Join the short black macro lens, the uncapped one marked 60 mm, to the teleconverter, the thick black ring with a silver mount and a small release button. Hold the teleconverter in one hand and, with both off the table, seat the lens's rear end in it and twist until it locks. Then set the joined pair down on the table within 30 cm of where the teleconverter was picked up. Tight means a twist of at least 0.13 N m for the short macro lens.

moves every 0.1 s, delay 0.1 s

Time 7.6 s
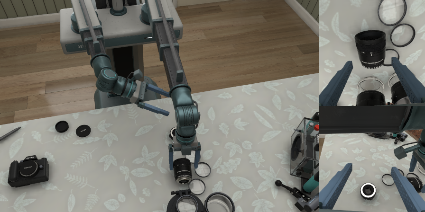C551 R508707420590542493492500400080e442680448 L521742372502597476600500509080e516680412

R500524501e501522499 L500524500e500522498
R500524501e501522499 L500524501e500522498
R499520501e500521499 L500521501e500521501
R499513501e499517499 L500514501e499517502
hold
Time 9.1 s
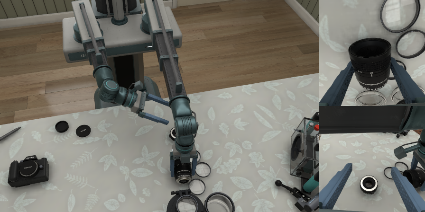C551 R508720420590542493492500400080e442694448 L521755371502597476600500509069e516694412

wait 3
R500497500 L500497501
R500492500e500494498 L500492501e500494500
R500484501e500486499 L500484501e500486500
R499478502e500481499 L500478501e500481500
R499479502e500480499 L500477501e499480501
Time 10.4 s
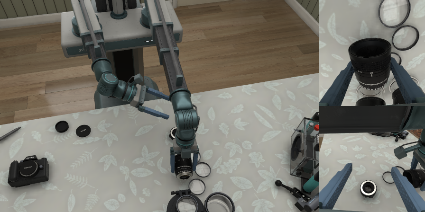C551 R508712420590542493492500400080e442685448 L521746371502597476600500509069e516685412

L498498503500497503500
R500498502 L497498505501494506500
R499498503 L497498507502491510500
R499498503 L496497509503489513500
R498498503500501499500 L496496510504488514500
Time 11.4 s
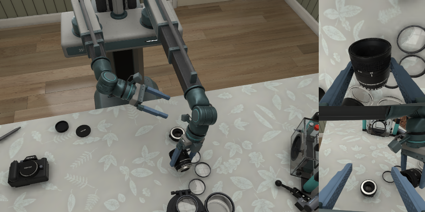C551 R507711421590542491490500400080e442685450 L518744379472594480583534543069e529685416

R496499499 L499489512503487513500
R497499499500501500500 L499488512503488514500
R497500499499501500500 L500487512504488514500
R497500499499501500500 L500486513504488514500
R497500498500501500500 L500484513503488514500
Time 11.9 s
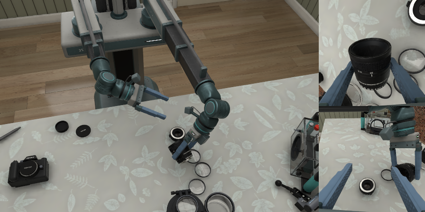C551 R505712420590543489489499401080e440685450 L518739385453585477559550564069e538685423

R497500498500501501500 L500483513503488514500
R497500498 L500482514504488514500
R497499498500501500500 L501482514504488514500
R498499498500501500500 L501481513503487514500
R499500498500501501500 L501480513503488514500
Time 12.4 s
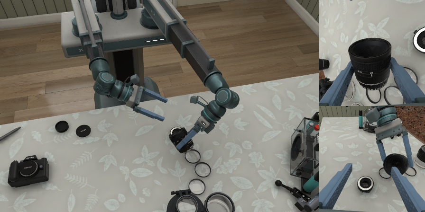C551 R504712418589544488487499401080e440685450 L518730392438572469527557578069e546685434

R499500498 L501479514503488514500
R500499498 L501479514504488514500
R501499499499501500500 L501479514504488514500
R502499499 L500478514503488514500
R502499499500500500500 L501477514503488515500
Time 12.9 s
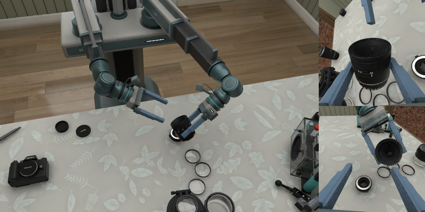C551 R504713417589544486485498401080e440685449 L519720399429556457492554584069e551685447

R503499499 L500478514504489515500
R504499500 L500478514504489514500
R505499500 L500477514503489515500
R507498501500499500500 L500477514503489515500
R509498501 L500478514504489515500
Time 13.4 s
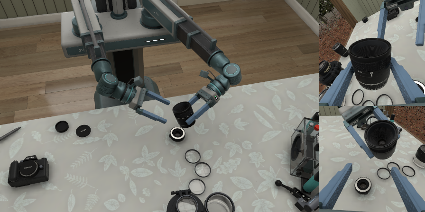C551 R507713416589545487486499401080e442685448 L519709407426538444460542581069e552685462

R510497502500499500500 L499478514504489515500
R510497503500499499500 L499478514503489515500
R512497503500498499500 L498479513503489515500
R514496504500498499500 L497480513504490515500
R516496505500498499500 L496481512504490515500
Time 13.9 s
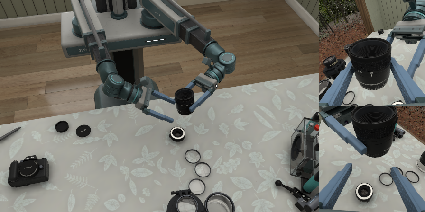C551 R513713417589544489489499401080e447685447 L519699414431521431434521572069e548685477

R516496506501498499500 L496481512504490515500
R514496505501498499500 L497485510503492512500
R510496504500498499500 L498489507502494508500
R505497502 L498493504501497505500
hold
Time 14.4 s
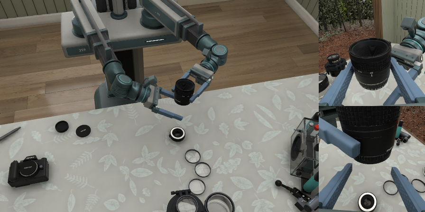C551 R521712419590542493492500400080e453685446 L517692418438510422422500562069e542685488

hold
hold
hold
R499502501e500503500 L500501501e500503500
R499508501e500509500 L500507501e500509500
R500514501e500516500 L499514502e500516500
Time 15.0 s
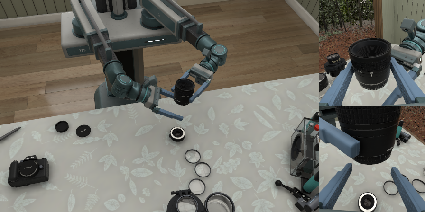C551 R521713419590542493492500400080e453685446 L517693418438510422422500562069e542685488

R500520501e501520500 L499520502e500520500
R499525501e502522500 L499525501e500522500
R499526501e502522500 L499526501e500522499
R500525501e501521500 L499524501e500521500
R500523501e501521500 L500521501e500521500
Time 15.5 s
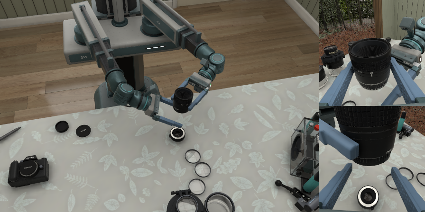C551 R521725419590544493492500400080e454696446 L517705418438512422422500562069e541696488

R499522501e500521500 L500521501e500521500
R499523502e500521500 L499522501e500521500
R499523501e500521500 L499522501e500521500
R499523501e500521500 L499522501e500521500
R499522501e500521500 L500521501e500521500
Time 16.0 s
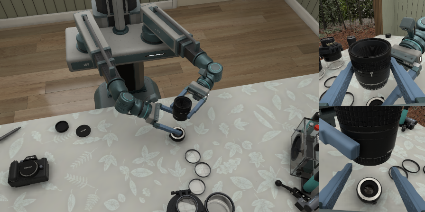C551 R521738419590544493492500400080e454709446 L517718418438512422422500562069e541709488

R500521501e500521500 L500520502e500521500
R500518501e499521500 L499517502e500521501
R499512501e499517500 L499512501e500517500
R499505501e499508500 Le500508500
Re500501500
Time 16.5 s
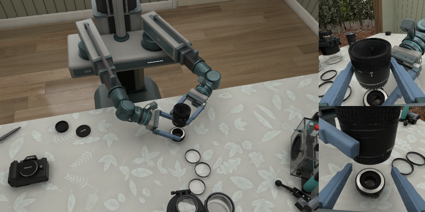C551 R521748420590542493492500400080e453721446 L517728418438510422422500562069e542721489

hold
hold
L499499501
R499502501e500505500 L499503501e500505500
R499510501e500513500 L500510501e500513500
R500518500e500519500 L500516501e500519500
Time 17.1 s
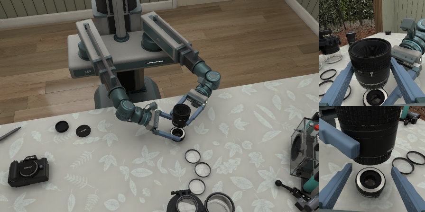C551 R521749420590542493492500400080e453721446 L517729418438510422422500562069e541721489

R500520500e500521500 L499519501e500521500
R499516501e500518500 L499516501e500518500
R499508501e500510501 L499508501e500510500
hold
hold
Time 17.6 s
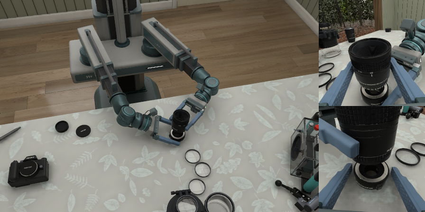C551 R521757419590542493492500400080e453730446 L517737418438510422422500562069e541730489

hold
L500498501
R499499501500500500460
R499499501500500500460
R500498501500500500460
R500498501
hold
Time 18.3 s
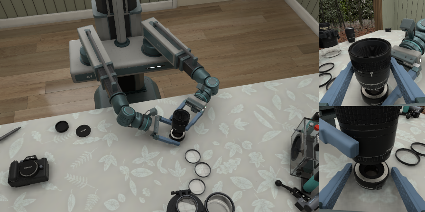C551 R521757420590542493492500400076e453730446 L517737419438510422422500562069e542730489

R499498501500500500460
R499499501500500500490
R499499501500500500490
R499499501500500500490
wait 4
R499498501 L499497501
R499493501e500495500 L499492501e500495500
R500484501e500486500 L499484501e500486500
R500476501e500480500 L500476501e500480500
R499473501e499478500 L500474501e500478500
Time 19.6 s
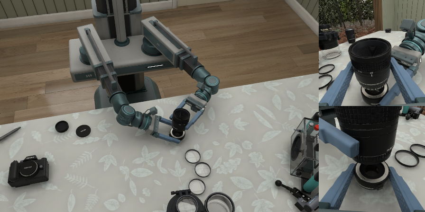C551 R521754420590542493492500400066e453728446 L517734419438510422422500562069e541728489

R499475500e500478500 L499476501e500478500
R499481500e500483500 L499481501e500483500
R500490501
R500497501
L500498501
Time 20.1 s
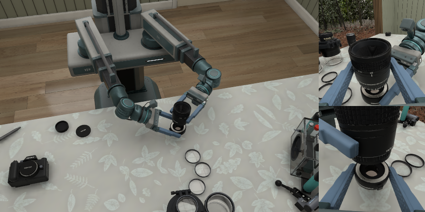C551 R521744420590542493492500400066e453718446 L517724419438510422422500562069e541718489

hold
hold
L497503498502500498500
L495509495504500497500
L495511496505500496500
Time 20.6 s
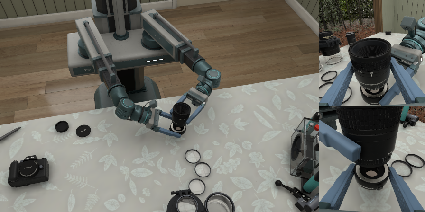C551 R521745420590542493492500400066e453718446 L516727417438514422422500562069e541718487

L497511498504500496500
L499508500504500497500
L499506500503500498500
L499504500502500498500
L499503501502500498500
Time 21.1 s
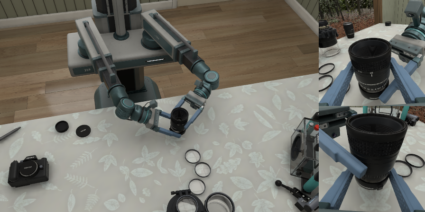C551 R521745420590542493492500400066e453718446 L516732416439522424422499562069e540718486

L499503501502500498500
L499502501
L500500500501500499500
hold
hold
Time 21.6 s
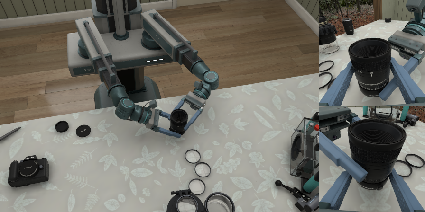C551 R521745419590542493492501400066e453718446 L516734416440525424422499562069e540718485

R499498501499500500500 L499499501
hold
R499498501499497500500 L499499501500503499500
R499498502499493500500 L499499501500507499500
R499498502500490500500 L499499501501510499500
R499498502500487500500 L499499502501512499500
R499499502500486500500 L499500502500514499500
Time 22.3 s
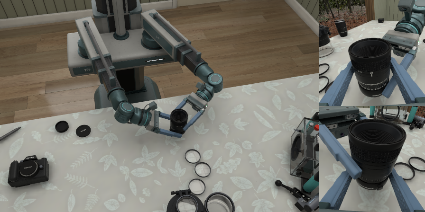C551 R521744420591542504504500400066e453718441 L515733417431525432429500571069e543718482

R499500502500486500500 L499501502500514499500
R499499502500486500500 L499500502500514499500
R498499502500487500500 L498500502500514499500
R498499502500487500500 L498500502500513499500
R498499502500487500500 L499500502499513499500
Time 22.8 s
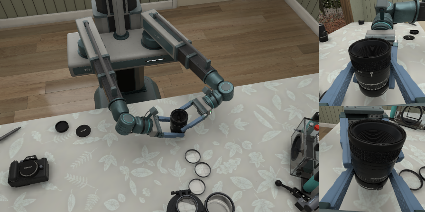C551 R521744421587542527530500404066e456718428 L515734417416525452451499587069e553718470

R499499501500489500500 L499500501499511499500
R498499501500492500500 L500500501500507499500
L499499501500504500500
L500498501
L500497501499501501500
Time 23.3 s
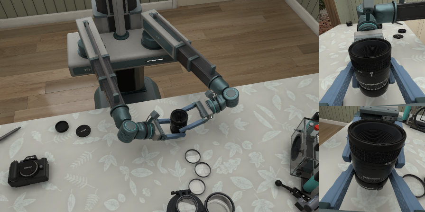C551 R521745421582542538542500409066e459718420 L515734417410525464463499593069e557718462

L501496501
R499498501 L501495501
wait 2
R499498501500498500500 L500494501499502501500
R499498501500497500500
hold
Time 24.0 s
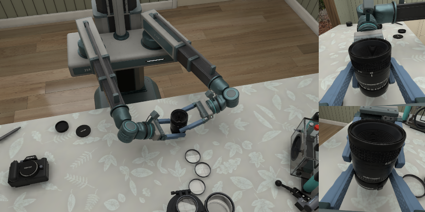C551 R521745421582542538542500409066e459718419 L515734417410525464463500593069e557718462

L500495501499503501500
hold
hold
L499496502
R498504502e502505495 L500501502e503505496
R498513502e502514495 L500509501e503514495
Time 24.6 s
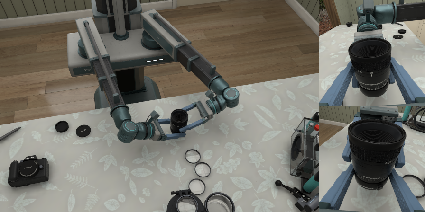C551 R521744421582542538542500409066e459718420 L515734417410524464463500593069e557718462

R499521501e503520494 L500517501e503520495
R499524501e503522494 L500520501e503522495
R499522502e503522495 L500519501e503522496
R499517502e502518495 L500514501e503518496
R499509502e503509495 L500505501e503509496
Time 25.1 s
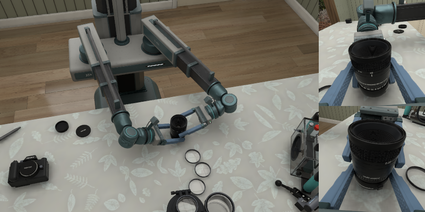C551 R521755421582542538542499409066e459728420 L515744417410524464463500593069e557728462

R498501502
R498499502500497501500
hold
R499500502
hold
R499500502500498501500 L500498501499501500500
R499500502500499501514 L500500501499500499511
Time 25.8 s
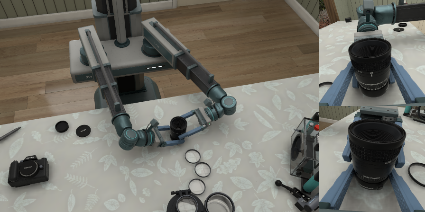C551 R521757421583541539542500409066e459731419 L515746417410524464463499593069e557731462

R499500501500500501500
L500500500500500499500
hold
hold
hold
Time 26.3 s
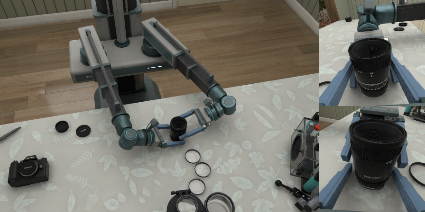C551 R520757421582542539543500410080e459731420 L515746417410525464462499593080e557731462

L500499501
R493499498 L506499503
R485499494 L514499507
R475497490 L524497511
R467495486500500498500 L533495514499500501500
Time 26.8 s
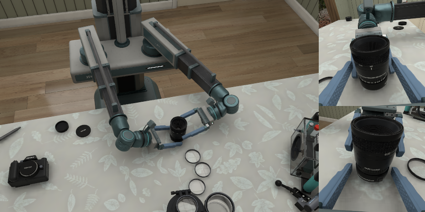C551 R514757418582542539543500409080e454731417 L521746420410525464462500593080e562731464

R465489485502500496500 L535489514498500504500
R467483486503500493500 L533482513497500507500
R473481489503500492500 L526481511497500508500
R481482493503500493500 L518483508498501507500
R490488497502500495500 L509488504498501504500
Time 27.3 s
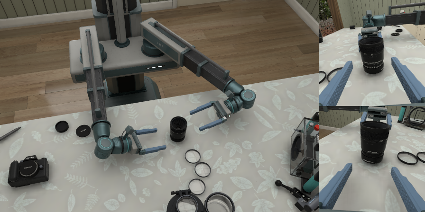C551 R500751411586531540542500409080e441731410 L536740426408514463462500593080e576731469

hold
hold
L499498501500500500500
hold
hold
R500498500
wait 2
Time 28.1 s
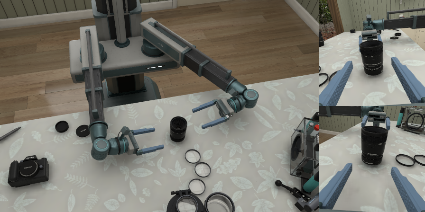C551 R498749410587528540542500409080e438731409 L538738427408511463463500593080e578731469

hold
hold
hold
hold
hold
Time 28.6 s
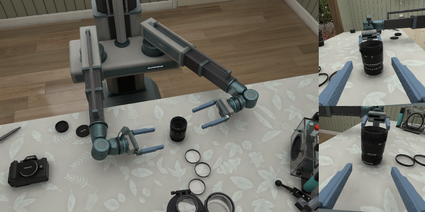C551 R498749410587528540542500409080e438731409 L538738427408511463463500593080e578731469

hold
hold
hold
hold
hold
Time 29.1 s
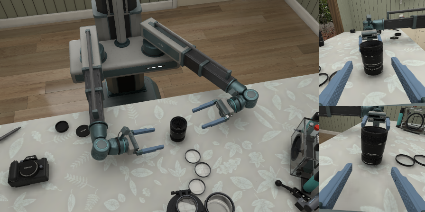C551 R498749410587528540542500409080e438731409 L538738427408511463463500593080e578731469

done
